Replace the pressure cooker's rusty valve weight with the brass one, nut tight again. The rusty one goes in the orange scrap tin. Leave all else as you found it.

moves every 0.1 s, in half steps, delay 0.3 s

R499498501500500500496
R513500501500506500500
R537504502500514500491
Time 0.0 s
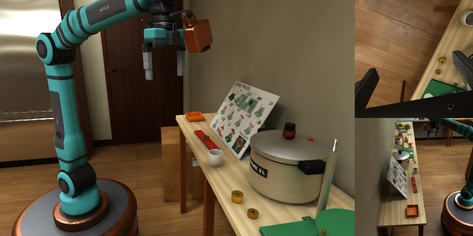C518 R490518418500600500572500570110

R569510503500526500500
R601514504500536500493
R625518503500544500500
R637520504500548500494
R643522505500552500500
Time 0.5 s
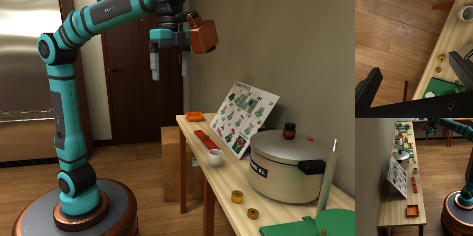C518 R495519418500600500577500564093

R645522504500552500493
R647522505501552498500
R646522505501552498493
R647524504501552498500
R646522504498552499494
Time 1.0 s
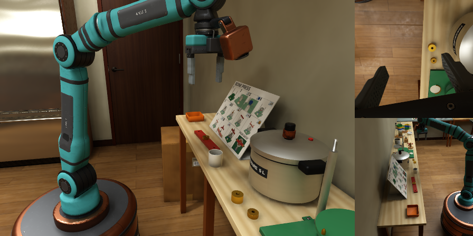C518 R521523419499600500593501537080

R644524504498552500500
R643526504500552500494
R636532504500552498500
R628540503500552498494
R618552503500552498500
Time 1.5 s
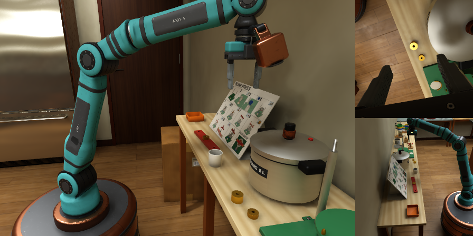C518 R549528420499600500600501504061

R609562504500552498496
R600574502500552500500
R590584502500552500500
R575582502500546500500
R557570502502538499500
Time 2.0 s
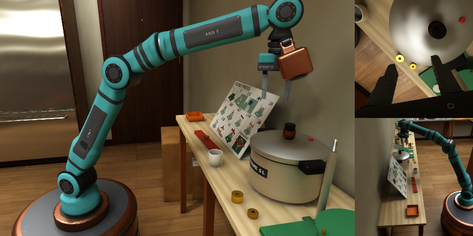C518 R573537420500600500595500470051

R537548502501552497500
R519526501501578497497
R506510501499608498500
R500502500500626500500
R499498499500634500500
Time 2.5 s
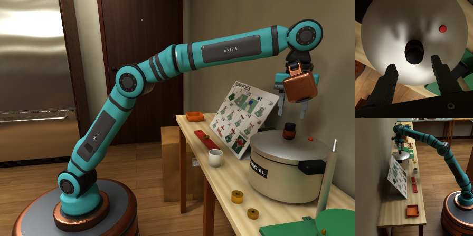C518 R586551420500600500582500442051

R498498499500636500500
R498496499500612500500
R496496501500574500500
hold
hold
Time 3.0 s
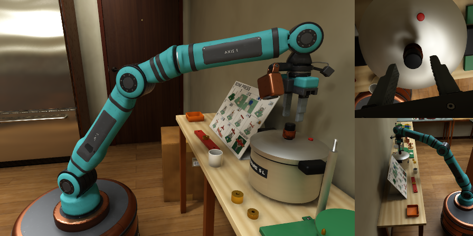C518 R587552420500600499515499401048

hold
hold
R498500500502500500497
R496516500
R496534500
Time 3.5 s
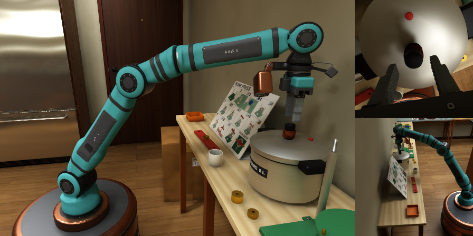C518 R587552420500600499491499400048

R494546501500500500500
R494544501
R496532500
R496516500500500500497
hold
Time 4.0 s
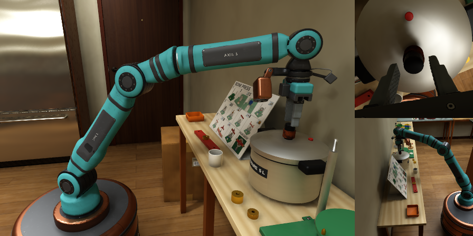C518 R587557420500600500491500400045

R496500500500500500473
hold
hold
hold
hold
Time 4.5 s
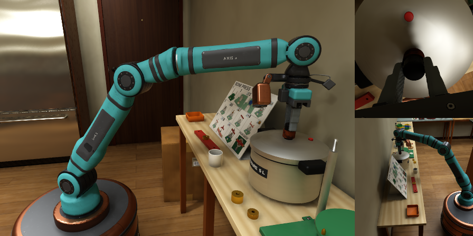C518 R586560421500600500491500400029

hold
R496498500500454500500
R496498500500408500500
R496498500500364500500
R496498500500346500500
R496498499500340500500
R496498498500340500500
R497498498500340500500
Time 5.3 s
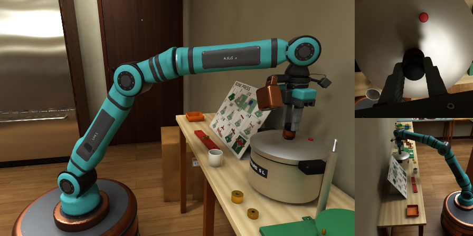C518 R586560421500600500534500406029

R497498500500338500500
R497498499500338500500
R498498499500338500500
R498498498500338500500
R498498498500338500500
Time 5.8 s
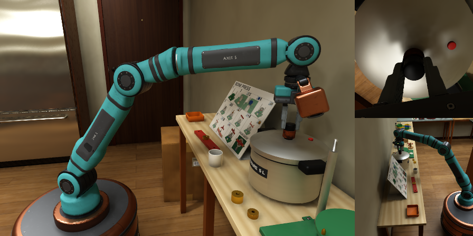C518 R586560421500600500598500481029

R499498497500338500500
R499498497500338500500
R499498499500338500500
R499498498500338500500
R499498498500338500500
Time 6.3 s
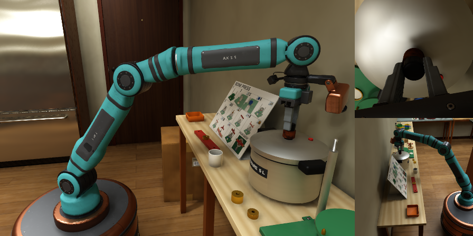C518 R586560421500600500566500576029

R500498498500338500500
R500498498500338500500
R500498500500338500500
R500498500500338500500
R500498500500338500500
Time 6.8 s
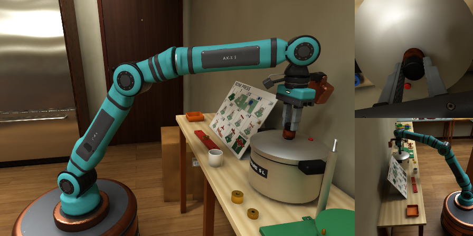C518 R586560421500600500468500595029

R500498500500338500500
R498498501500338500500
R498498501500338500500
R498498500500338500500
R498498500500338500500
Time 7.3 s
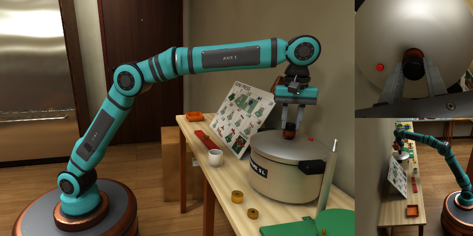C518 R586560420500600500402500520029

R497498501500346500500
R497498501500384500500
R497498500500430500500
hold
hold
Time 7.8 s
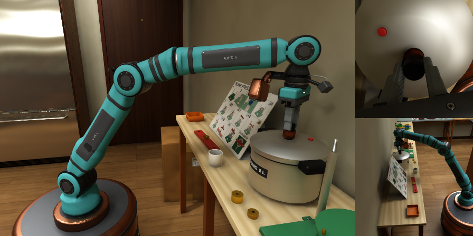C518 R586560421500600500433500426029

hold
hold
R497498499500546500513
R497498499500592500500
R497498499500634500500
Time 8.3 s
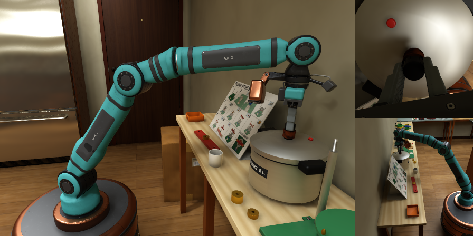C518 R586560421500600500450500413029

R496496501500652500500
R496494502500658500500
R497496501501662498500
R497496501501662498500
R498496500500662498500
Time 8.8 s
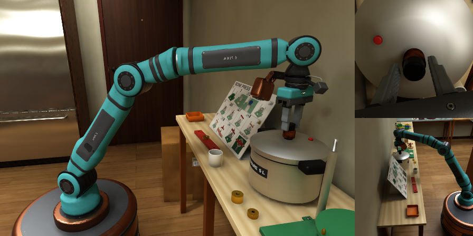C518 R586560420500600500408500461042

R496496500500662498500
R496496499500662500500
R497496499500662500500
R497496500500662500500
R497498500498662499500
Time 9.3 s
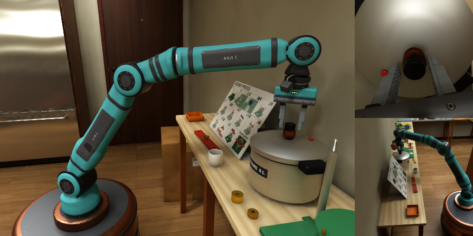C518 R586560421500600500420500560042

R497496501498662499500
R496496501498660498500
R498496500500660498500
R498498500500660498500
R497496499500662500500
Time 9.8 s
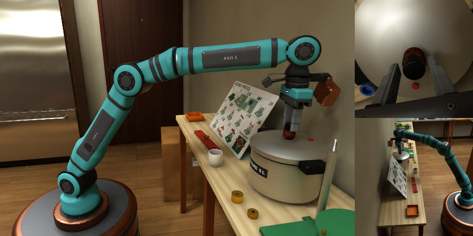C518 R586560421500600500512500599042

R497498500500662500500
R497496500500662500500
R497496501500662500500
R497496501500646500473
R496496500500568500500
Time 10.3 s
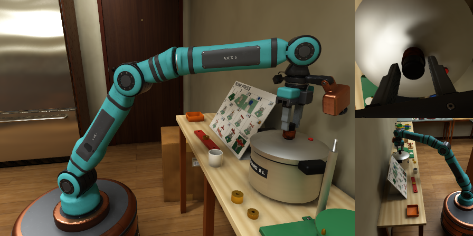C518 R586560420500600500592500540042

R496498500500478500500
R498498500500400500500
R498498500500360500500
R498498500500344500500
R498498500500340500500
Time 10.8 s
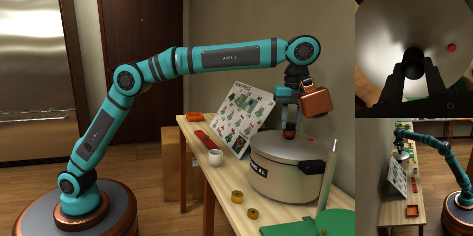C518 R586560421500600500599500486029

R498498499500338500500
R497498501500338500500
R497498500500338500500
R497498500500338500500
R497498499500338500500
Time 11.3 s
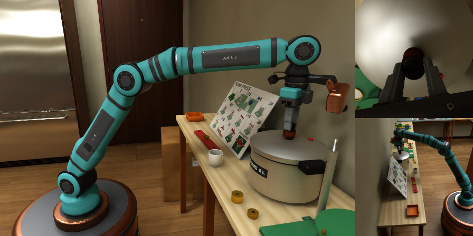C518 R586560421500600500566500575029

R498498500500338500500
R498496500500338500500
R498496500500338500500
R498498499500338500500
R498498499500338500500
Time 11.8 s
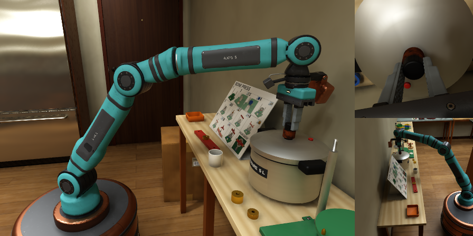C518 R586560421500600500467500595029

R497498500500338500500
R497498499500338500500
R498498499500338500500
R498498498500340500500
R498498498500340500500
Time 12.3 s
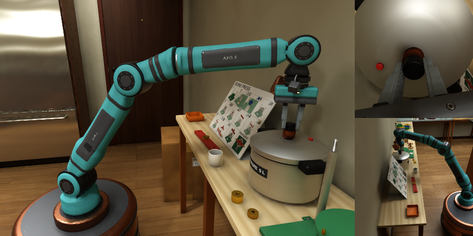C518 R586560421500600500402500519029

R498498499500346500500
R498498499500384500500
hold
hold
hold
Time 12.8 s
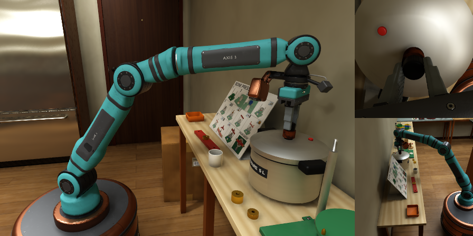C518 R586560421500600500433500426029

hold
hold
R497496499
hold
hold
hold
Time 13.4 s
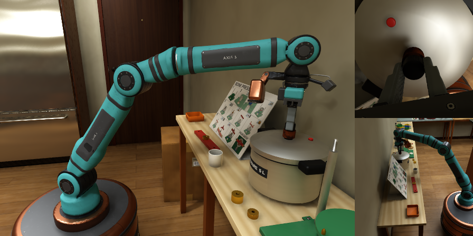C518 R586560421500600500450500413029

R497496499500500500500
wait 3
R497496499500508500514
R497496499500548500500
R499498498500594500500
R498498501499632498500
R498496501500652497500
R497496500500658497500
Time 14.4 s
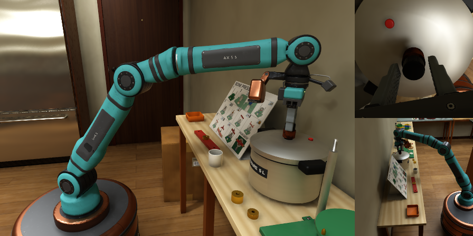C518 R586560421499600500442499418043

R496496500501660498500
R496498499501660498500
R496498500500662500500
R496496500500662500500
R496496501500662500500
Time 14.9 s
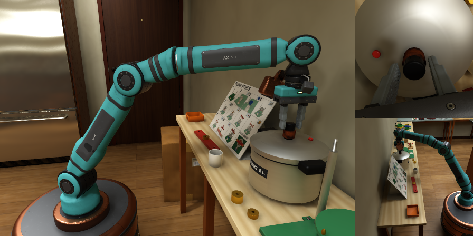C518 R586560421500600500400500501043

R498496501501662497500
R497496500500662497500
R497496500500662497500
R496496500500662500500
R498496500500660500500
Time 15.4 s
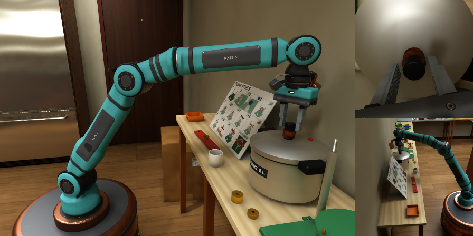C518 R586560421500600500451500587043

R498496500500660500500
R498496500500660500500
R496496502499662498500
R496496501499662498500
R497498500499662499500
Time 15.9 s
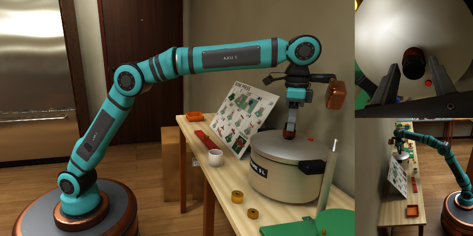C518 R586560421500600500551500586043

R497498501500662500500
R498498499500646500472
R498496500500568500500
R496496500500478500500
R498496500500400500500
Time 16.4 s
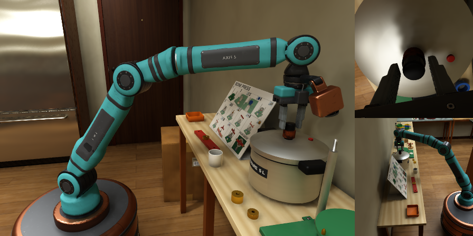C518 R586560421501600500600499499042

R498496500500360500500
R498496500500344500500
R498496500500340500500
R498496499500338500500
R497496501500338500500
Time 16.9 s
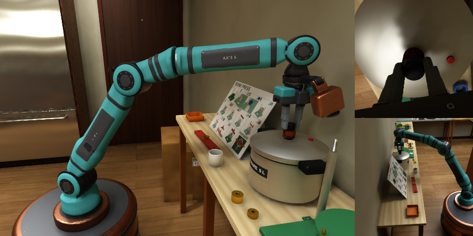C518 R586560421500600500597500523029

R497496500500338500500
R497496500500338500500
R497496499500338500500
R498496500500338500500
R498496500498338500500
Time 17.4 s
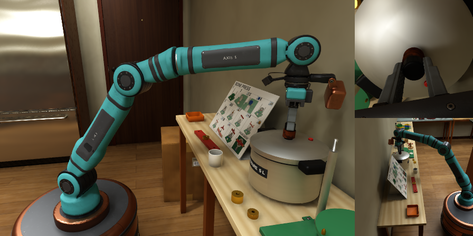C518 R586560421500600500529500596029

R498496500498338500500
R498496499500338500500
R497496500500338500500
R497496500500338500500
R497496499499340498500
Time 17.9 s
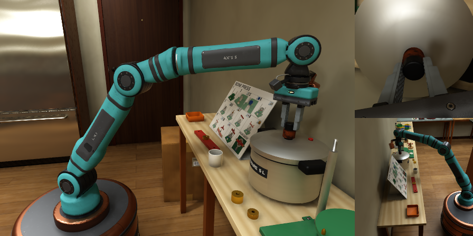C518 R586560421500600500432500573029

R498496501500340500500
R498496500500338500500
R498496500500338500500
R498496499500346500500
R497496501500384500500
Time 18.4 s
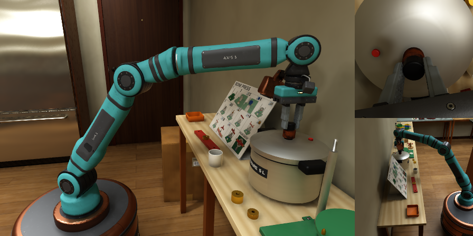C518 R586560421500600500402500478029

R497496500
hold
hold
hold
hold
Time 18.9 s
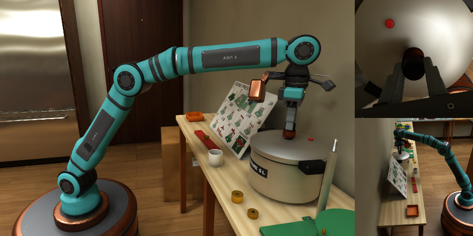C518 R586560421500600500448500415029

R497496499500546500513
R497496499500592500500
R497496499502634499500
R497496500502652499500
R497496500501658498500
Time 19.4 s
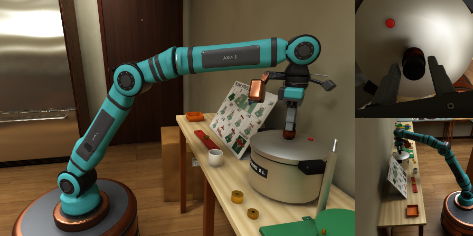C518 R586560421500600500443500418042

R497496501500660500500
R497496501500662500500
R496496500500662500500
R496496500500662498500
R496496499499662498500
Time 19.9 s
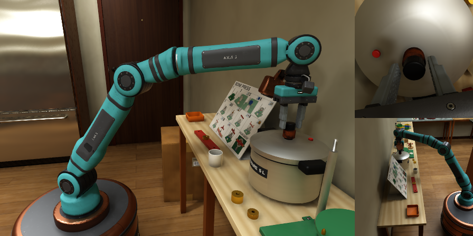C518 R586559421500600500400500501042

R497496499499662498500
R497498500500662500500
R497498500500662500500
R497498501500662500500
R498496502498660500500
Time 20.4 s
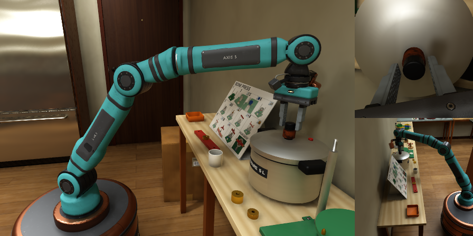C518 R586559421500600500451500587042

R496496500498660498500
R498496500498660498500
R496496500499662498500
R497496500500662500500
R497498500500662500500
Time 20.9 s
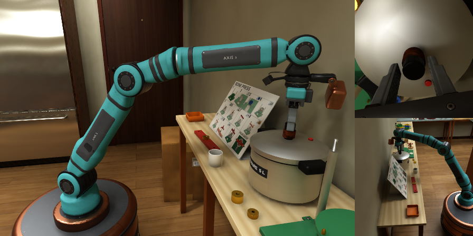C518 R586560421500600500550500586042

R497498501500662500500
R497498501500646500473
R496496502500568500500
R496496500500478500500
R498496500500400500500
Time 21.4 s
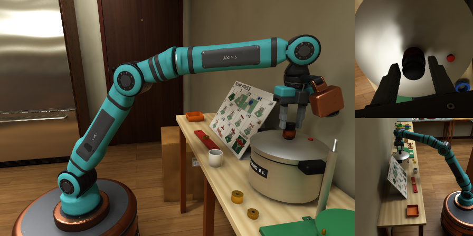C518 R586560421500600500600500499041

R498496500500360500500
R498496500500344500500
R498496500500340500500
R498496499500338500500
R497496501500338500500
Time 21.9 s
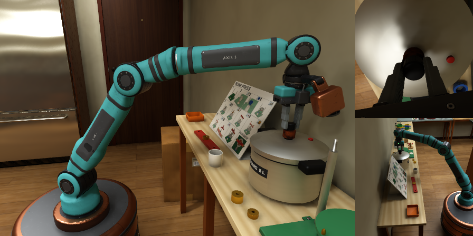C518 R586560421500600500597500523028

R497496500500338500500
R497496499500338500500
R497496499500338500500
R498496500500338500500
R498496500500338500500
